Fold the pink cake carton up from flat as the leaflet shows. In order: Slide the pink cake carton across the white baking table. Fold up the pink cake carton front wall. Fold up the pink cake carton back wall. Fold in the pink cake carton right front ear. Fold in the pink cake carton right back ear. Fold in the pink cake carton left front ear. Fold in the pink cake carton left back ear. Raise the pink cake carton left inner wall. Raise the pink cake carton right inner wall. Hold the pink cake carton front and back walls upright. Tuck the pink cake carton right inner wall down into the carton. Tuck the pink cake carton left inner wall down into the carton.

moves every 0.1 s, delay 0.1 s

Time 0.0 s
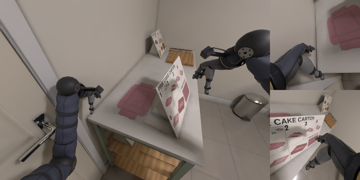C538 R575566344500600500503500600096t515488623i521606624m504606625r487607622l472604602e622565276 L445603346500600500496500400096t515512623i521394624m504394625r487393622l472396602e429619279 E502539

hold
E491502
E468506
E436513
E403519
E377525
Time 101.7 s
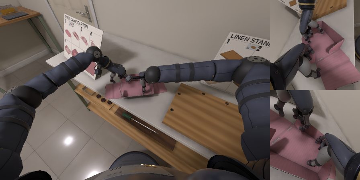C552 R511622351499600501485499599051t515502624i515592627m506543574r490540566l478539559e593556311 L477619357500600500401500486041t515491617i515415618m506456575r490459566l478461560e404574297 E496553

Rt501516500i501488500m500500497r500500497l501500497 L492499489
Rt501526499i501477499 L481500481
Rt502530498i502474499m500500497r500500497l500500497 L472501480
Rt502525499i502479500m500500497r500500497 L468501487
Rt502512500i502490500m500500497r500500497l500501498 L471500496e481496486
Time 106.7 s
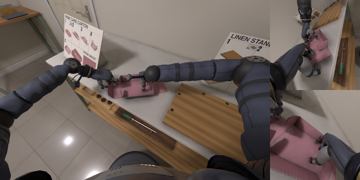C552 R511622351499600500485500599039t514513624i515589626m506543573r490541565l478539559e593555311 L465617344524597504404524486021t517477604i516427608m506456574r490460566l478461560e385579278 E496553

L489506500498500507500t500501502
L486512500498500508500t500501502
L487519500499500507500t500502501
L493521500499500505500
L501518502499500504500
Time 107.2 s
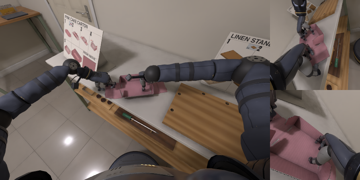C552 R511622351499600500485500599039t515512624i515589626m506543573r490541565l478539559e593555311 L459624342513599502402513485023t516479607i516427608m506456574r490460566l478461560e384579277 E496553

L513511504
L523505505500500502500
L526502505500500502500
L525501505
L517497504500500499500
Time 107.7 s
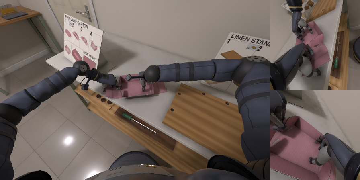C552 R511622351499600500485500599039t515512624i515589626m506543573r490541565l478539559e593555311 L467627344509600501402509485023t517480607i516427608m506456574r490460566l478461560e389580281 E496553

L510493503500500496500t500500499
L506487503501500493500e497498498
L505483502501500492500
L507480503501500493500
L509481503501500494500
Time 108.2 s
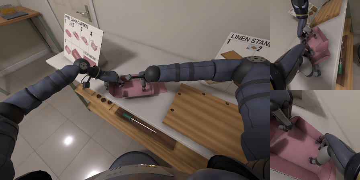C552 R511622351499600500485500599039t514512624i515589626m506543573r490541565l478539559e593555311 L472620344518598503403518485024t517480606i516427608m506456574r490460566l478461560e390580282 E496553

L514483504500500497500
L519486504499500501500
L522491505499500507500
L523497505498500512500t499499500
L523502505497500516500
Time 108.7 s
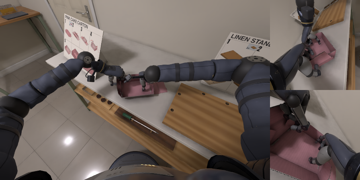C552 R511622351499600500485500599039t514512624i515589626m506543573r490541565l478539559e593555311 L482613346513599502402513485024t517480606i516427608m506456574r490459566l478461560e396576290 E496553

L520505505497500517500
L505499503499500507500t500499500
L488489500501500494500r500501500e484498490
L476479498502500488500e472499481
L474472498501500490500e475495483
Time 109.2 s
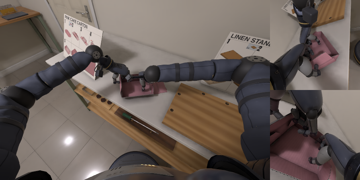C552 R511622351499600500485500599039t515512624i516589626m506543573r490541565l478539559e592555311 L482610346505600501401505485023t516480606i516427608m506456574r490460566l478461560e399572294 E496553

L483479499500500495500
hold
L500501502
hold
hold
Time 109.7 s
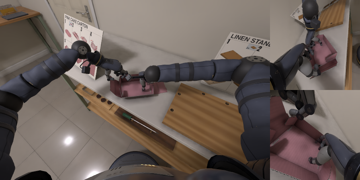C552 R511622351499600500485500599039t515512624i515589626m506543573r490541565l478539559e593556311 L477603345512599502402512485023t516479606i516427608m506456574r490460566l478461560e392571289 E496553

R502508497 L504500502499493501500t499506502i499494501
R503498497500499499500t501489501i500503500m500500501r500499501 L508498503499485502500t499511510i499486513
R505484498500493499500t501490500i500503500 L509497503499482502500t499515516i499483517
R506470500501486500500t500495500i500502500m500500501r500500501l500500501e515477493 L509496502499482502500t501513514
R506466500501482500500e520476490 L509496500499482503500t501507507
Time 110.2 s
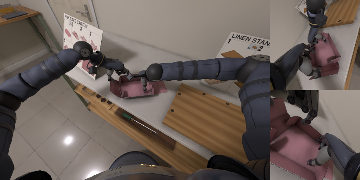C553 R512618349500600500478500598052t515501625i515593626m506543574r490540565l478539559e595554309 L479602345509600502407509465045t515493620i515409623m506456574r490460566l478461560e391569288 E496553

R507470501500481500500e519482488 L509497500498482503500t501504502e502496503
R509480502500482501500e519488487 L509497501499482502500e505492506
R512490503500482501500 L508499502499482502500
R513497502500482501500 L507498502499482502500t499501500
R514499501500482501500 L508498501499482502500
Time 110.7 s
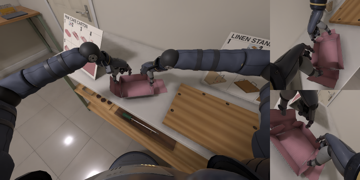C553 R517606350500600500446499584054t515499625i515594626m506543574r490540566l478539560e605545303 L484600346504600502424504436052t516499624i515408625m506456574r490460566l478461560e393566291 E496553

R514501502500482501500 L507500501499481502500t499500500
R515501502501482501500 L506502501499481501500
R515501502501482502500 L506503501499482501500
R514501502500481502500 L506504500499482501500
R514502503500481501500 L505505500499482501500
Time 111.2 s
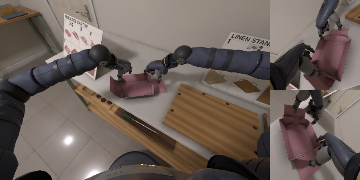C553 R525607352497600500419497559054t515499625i515594626m506543574r490540566l478539560e613546296 L487601347501600500453501412052t515499624i515408625m506456574r490460566l478461560e401566296 E496553

R514501503501482501500 L504507500500482501500
R514501502501482501500e504505496 L504508500500482500500e513502507
R514501502501481501500 L504508500500482500500
R514501502501481501500 L503509501500482500500
R514501502500482501500 L503511500500482500500
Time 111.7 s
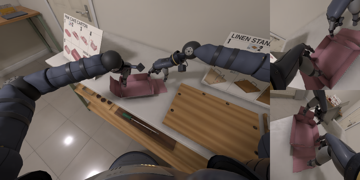C553 R532607353495600501405495531054t515499625i515594626m506543574r490540566l478539560e615548294 L489604347501600500482501402052t515499624i515408625m506456574r490460566l478461560e406567299 E496553

R514501502500482501500 L502514500500482501500
R514501502501481501500 L502516500500482501500
R514501502501481501500 L501515500500486500500
R514501502501482501500 L500512499500491500500
R510501501500486500500e493500507 L499506500500495500500
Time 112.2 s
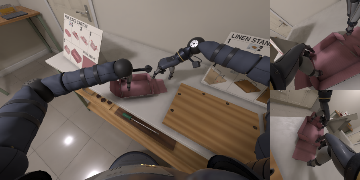C553 R540607354492600499400492494054t515499625i515594626m506543574r490540566l478539560e613554295 L490612347500600500513500401052t515499624i515408625m506456574r490460566l478461560e415573301 E496553

R506500501500491500500 L500502500
R503500501500495500500
L500500499
R501500500500500500500
hold
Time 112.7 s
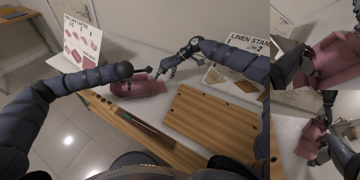C553 R542608354492600499401492485054t515499625i515594626m506543574r490540566l478539560e612554297 L490613347500600500514500401052t515499624i515408625m506456574r490460566l478461560e415574301 E496553

hold
hold
hold
L499499498
hold
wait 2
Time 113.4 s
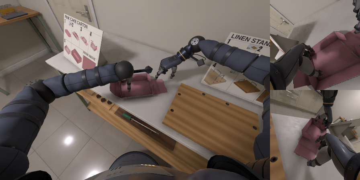C553 R542608354492600499401492486054t515499625i515594626m506543574r490540566l478539560e612554297 L490612347500600500515500401052t515499624i515408625m506456574r490460566l478461560e415574301 E496553

R500506500t500504499i499494496 L501517499
R500512500t501509494i500489488 L502533499500501501500
R501515500t500511488i501487483 L501531500e501512496
R501514500t501512484i502490487 L500520500500500500500e500506498
R501513499t501510488i501497494 L499513500
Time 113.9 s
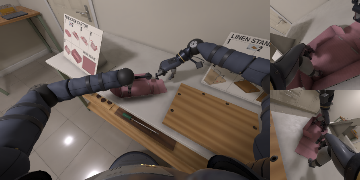C553 R543612354492600499401492486038t516509619i515581614m506543574r490540566l478539560e612556297 L490622346499600500514500401052t515499624i515408625m506456574r490460566l478461560e416578300 E496553

R500514499t500505493i500497498 L499515498
R500515501t500502497i500497499 L499515499i500499501
R501516503500500499500t500502499i500499500 Lt501499501
R501516503t501507499i501495499m500500498r500500499l501500498
R501515502t500501500i500498500m500501500r500499500l501500500 Lt502498501
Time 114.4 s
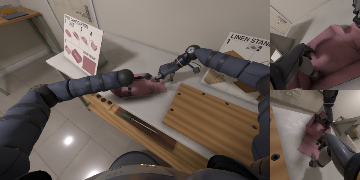C552 R543620355493600499401493486025t516519606i516575607m506543574r490540566l478539560e611560298 L491622347501600501514501401052t514499624i514409626m506456575r490460566l478461560e415578301 E496553

R501514502t500505499i501493498m500500498r500500498l500500498e500501499 Li501498500
R501514502t500498501i500501501m500500501r500500501l500500501 Lt502497501
R501511502500501500500 Lt502493501i501503500m500500499r500499499l501500499
R500509502 Lt501489501i501508501m500500497r500500497l501500497
R500505502t500499500 Lt501484500i501513500
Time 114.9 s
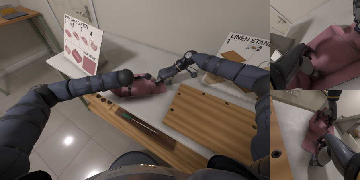C552 R543626355493600499401493486021t517521607i517572608m506543574r490540566l479539559e611561298 L491622347501600501514501401052t514499624i514408626m506456574r490460566l479461560e415578301 E496553

Lt501485501i501512501m500500497r500500497l501500497
Lt502486501m500500497r500500497l501500497
L498516499t502489501i502509501m500500497r500500497
Lt502491500i501507500m500500497r500500497l500500498
R496502502 Lt501489500i501508500m500500497r500500497l500500498
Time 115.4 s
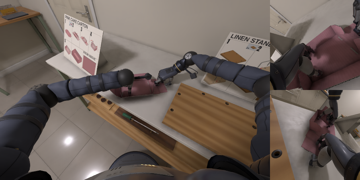C552 R543627355493600499401493486023t516520606i517573608m506544574r490540566l479539560e611562298 L491622347501600501514501401051t514499624i514409626m506456569r490460561l479461555e415578301 E496553

R492502501 Lm500500497l500499498
R492502501 Lt502492501i501507501m500500497r500499498
R494501502 Lt502494501i501505501m500499498l500499499
R493497501499499504500 Lt502495501i501503501m500499500r499498500l500499500
R493491501499499508500t500502499 Lt502496501m500500502r499499502l500500502
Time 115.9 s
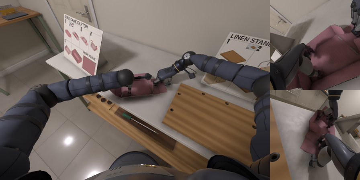C552 R541627354493600500401493486025t517518607i517573608m506544574r490540566l479539560e610562298 L490622347501600501514501401052t513499624i514409625m506456565r490460558l479460552e415578301 E496553

R492487501498500509500 Lt502497500i501501500m500501504r500500503l500500503
R490485501498500509500t499505497 Lm500501504r500500503
R487484500498500508500 Lt502498501m500500504r500500503l501501502
R486486499499500506500t499506497 Li502500500m500500503l501501502
R488493500499499504500t500506498 Lr500500502
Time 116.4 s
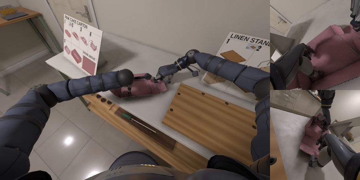C552 R539620354480598498403479487026t517517607i517573608m506544574r490540566l479539560e611563297 L490623347500600501514501401052t513499624i513409625m506456569r490459561l479460556e415578301 E496553

Rt500505498 Lm500500502l500500502
Lr500500502
Rt500502500
Rt500500501
Rt499499502
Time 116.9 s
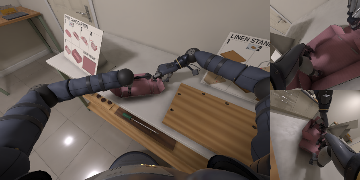C552 R537617354476597497404476487019t517524604i517573608m506544574r490540566l479539560e611563297 L490623348501600500514500401051t514499624i514409625m506456572r490459564l479461558e415578301 E496553

R504505503500500497500t499498502
R511506504501500493500t499498503 Lt501499500
R514512504501500492500t499498503e501494501 Lm500500501
R513519504500500493500t500498501e500497500
R507521503500500495500
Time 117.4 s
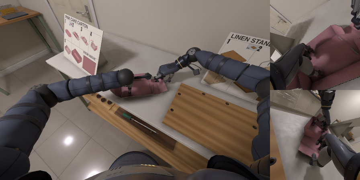C552 R541619354484599498402484486022t516522607i517573608m506544574r490540566l479539560e612561297 L491622347501600500514500401052t514499624i515409625m506456573r490459565l479461558e415578301 E496553

R499518502500500496500
R488512500500500497500
R477506499500500498500
R473502498501500498500
R476501499
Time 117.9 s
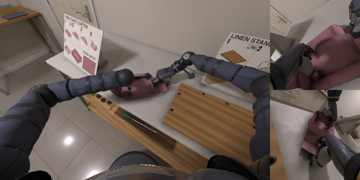C552 R538627354491600499401491486023t516520607i517573608m506544574r490540566l479539560e609562299 L491622347501600501514500401052t514499624i515409625m506456573r490459565l479461558e415578301 E496553

R483497500500500502500
R490492501499499505500e499498501
R495487501498500507500t500501499
R495483501498500508500t500502499
R493481501499500507500t500502499
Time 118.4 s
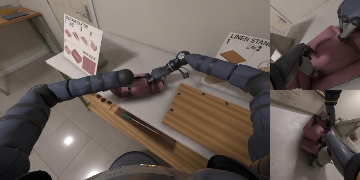C552 R531623353486599499402486486024t517519607i517573608m506544574r490540566l479539560e607562300 L490623347501600500514500401052t513500624i514409625m506456573r490459565l479461558e415578301 E496553

R490481500499500506500t500502499
R486483500
R482486500500500499500
R478491499501500493500e489485512
R477497499501500487500
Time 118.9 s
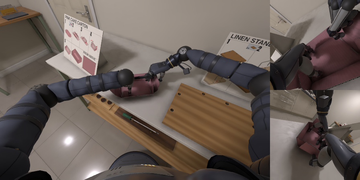C552 R524613352479598498403479487023t516520606i517573608m506544574r490540566l479539560e607561301 L491623347501600501514500401052t514500624i514409625m506456573r490459565l479461558e415578301 E496553

R478502499502500484500
R481505500502500483500
R495499502501500493500
R512489504499500507500
R524479505498500512500
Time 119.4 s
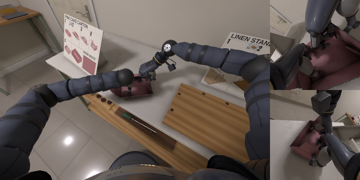C552 R516612351502600501401502486023t517520606i517573608m506544574r490540566l479539560e599552308 L491622347501600501514500401052t514500624i515409625m506456573r490459565l479461558e416578301 E496553

R527473505498500509500e521495485
R513471504t500500501
R497475502500500499500
R492485501500500497500
hold
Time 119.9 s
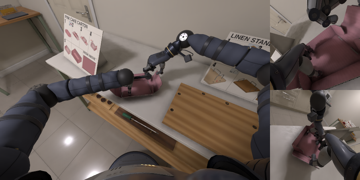C552 R523597351491600500401491486022t516521607i517573608m506544574r490540566l479539560e606549303 L491622347501600501514500401052t514500624i515409625m506456573r490459565l479461558e415578301 E496553

R500501503
hold
hold
hold
hold
R499502504
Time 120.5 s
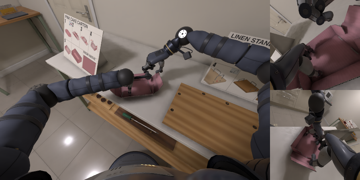C552 R523597352492600499401492486022t516521607i517573608m506544574r490540566l479539560e606548304 L491622347501600501514500401052t514500624i515409625m506456573r490459565l479461558e415578301 E496553

R499502505
hold
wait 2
Rt500499501i499502502m500500501
Rt501495508i499508510m499501512r500499505l500499501
Rt503484515i501520516m498510532r499501525l501497513
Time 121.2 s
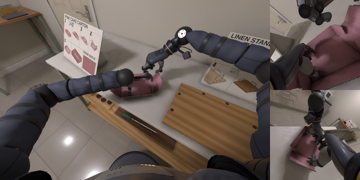C552 R522597352492600499401492486024t516520608i516574610m506543575r490540567l479539560e605549304 L491622347501600501514500401052t514500624i515409625m506456573r490459565l479461558e415578301 E496553

Rt500474515i502524513m498539546r497527549l499509537
Rt498475508i504519506m499559536r497555548l494542546
Rt498485501i504508501m500550516r498562526l491562528
Rt498493498i503505499m500523501r500535506l495550505
Rt499497499m500509499r501515498
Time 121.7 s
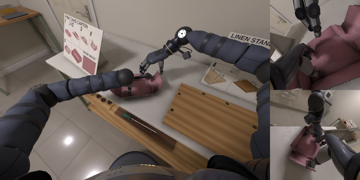C552 R522597352492600499401492486096t516490624i520603625m504602626r487597623l472588609e605549304 L491622347501600501514500401052t514500624i515409625m506456573r490459565l479461558e415578301 E496553

Rr500507499l500510495
Rr500506499
hold
Rt500504501i500497501m500498500r500499500l500498501 Li500499501
R491503498500500498500t500515501i500486501m500489500r500490500l501491504 L499509499r500501501l500500501
R480506493500500495500t500516501i500484501m500487500r500488500l501490505 L499500499t501501500i500497500
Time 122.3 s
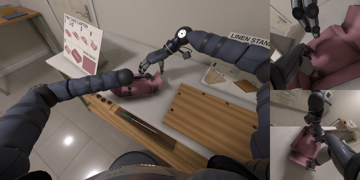C552 R522597352492600499401492486096t515489623i521605624m504606625r487607622l472602604e605549304 L491622347501600501514500401052t514499624i514409625m506456573r490459565l479461558e415578301 E496553

R475512491500499494500t500513500i500488500m500487500r500489500l500488503 L499483499500500501500t501504500i500496500m500500501
R477519492500499495500t500513500i500489500m500487500r500489500l499488501 L500463499502500501500i501496500r500500501e501481507
R484524493t500514500i500488500m500488500r500489500l500487500 L503462494507500501500e501480507
R492528496t500514500i500488500m500488500r500489500l500488500 L504477489513500502500e500491503
R496526498t500511500i500488500m500488500r500489500l500487500 L503490488513500502500
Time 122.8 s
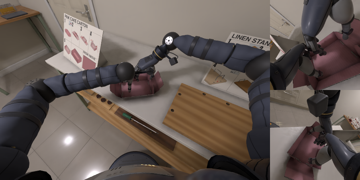C553 R513605347500600499401500486056t515512624i521582626m504585625r488587622l472581609e599549307 L491611345499600505514505401057t515502624i515404626m506456574r490460566l478461559e416572302 E496553

R497519500t500509500i500488500m500488500r500488500l500489500 L502496492510500502500
R497511500t500509500i500489500m500488500r500488500l500495500e498501501 L500499496506500501500
Rt500508500i500494500m500490500r500487500l500497500 L500500498
Rt500503500i500496500m500495500r500494500
Rm499500500r500495499
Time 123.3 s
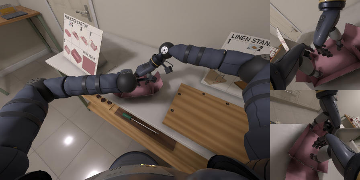C553 R511613347500600500401499486021t515529624i521565626m504565625r488567622l472566609e597552308 L492608342497598521514521403057t515502624i515404626m506456574r490460566l478461559e416572302 E496553

Rt500507498i500495499m500499500
Rt500501500i500499500m500499500
Rt500506499i500497499m500497500
R501499498t500498501i500502500m500499500
R501499498
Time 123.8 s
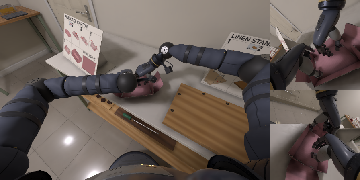C553 R511613347499600500401499486015t515532624i521561625m504564625r488564621l472566609e597552308 L492608342497598520514521403057t515502624i515404626m506456574r490460566l478461559e416572302 E496553

hold
hold
Lt500501500i500498499
Lt500508499i501490497m500497510r500500503l501501501
Lt499519495i503483493m498477533r499493526l501501515
Lt499526488i504476488m497439539r495460547l497484538
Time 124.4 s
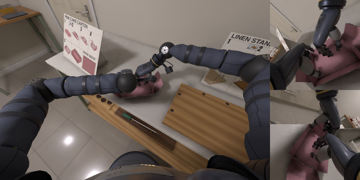C553 R511613347499600500401499486017t515531624i521563625m504563625r488564621l472566609e597552308 L492608342497598520513521403067t515508624i516397624m506455581r490460569l479461561e416572302 E496553

Lt502524485i504479487m498426523r493423537l492442540
Lt500515488i503485489m500438499r498424512l490418509
Lt501506493i502492493m501471491r501455493l493434484
Lt500502497m501488495r504484493l498469480
Lr502490494l500491491
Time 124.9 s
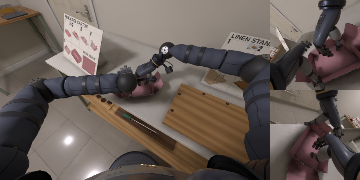C553 R511613347499600500401499486017t515531624i521563625m504563625r488564621l472566609e597552308 L492608342497598520513521403096t515536608i521372608m504373610r485379610l469384593e416572302 E496553

R500507500 L500502500
R499521499500501499500 L500507499
R499529499 L500512499501499500500
R499524500 L499514500502499500500
R500517500 L500514500502500500500
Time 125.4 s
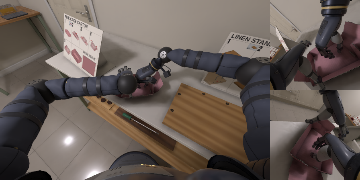C553 R511620346500600499401500486017t515531624i521563625m504563625r488564621l472566609e596556308 L492611342497598521514521403096t515536607i521371607m504369609r487369604l469375584e416574301 E496553

R500515499 L500514499
R501517499 L500512503
R501518500t499500500 L498507511498500500500
Rt499501500i500501501 L498502516496500499500
L497501519494500499500
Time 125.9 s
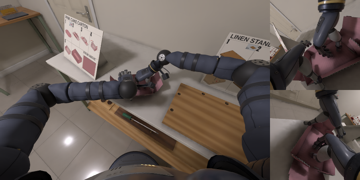C552 R510622348501600501401501487018t516529624i521562625m504563625r488564621l472566609e596558310 L492616344497598522514522403096t515536606i521371607m504369609r487369604l469375584e416577302 E496553

Rt499501500i500502501 L497502518492500499500e499493503
Rt500506499i500499500m500499500 L498503514491500499500
Rt500510498i500498499m500498499 L499505510490500498500
L499508506488500498500
Rt500509498 L499508504489500498500t499500499
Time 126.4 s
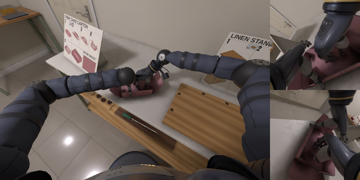C552 R510622348500600500401500487017t516529624i521562625m504562624r488564621l472566609e595557310 L491617350500600504514504401096t515536606i521371607m504369609r487369604l469375584e416575302 E496553

Rt500509498i500497499 L500505503494500499500
Rt500510498m500499500 L500503503t499500500m500501500
Rt500511498i500497500
Ri500498500 Li500501501
Rt500509498
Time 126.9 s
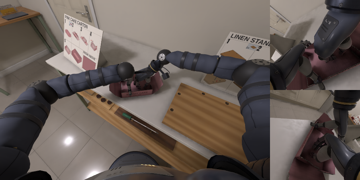C552 R510622348501600501401501487013t516532623i521559624m504561624r488564621l472566609e595557310 L491618349501600496514496401096t514537605i521370606m504370608r487369604l469375584e416575303 E496553

Rt500507498i500499500 Lt501499501
R499502503500500500500t499506499i500501500m500501500
hold
Li499501501
Rt500501500
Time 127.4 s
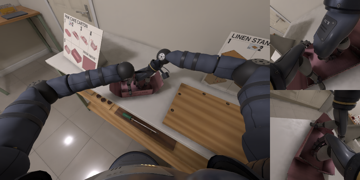C553 R510622348502600500401502487007t515537622i521558624m504561624r488564621l472566609e596557308 L491618349501600496514496401096t515537606i521370607m504370608r487369604l469375584e417575301 E496553

hold
R501501499
hold
R500500501
Li500500501
hold
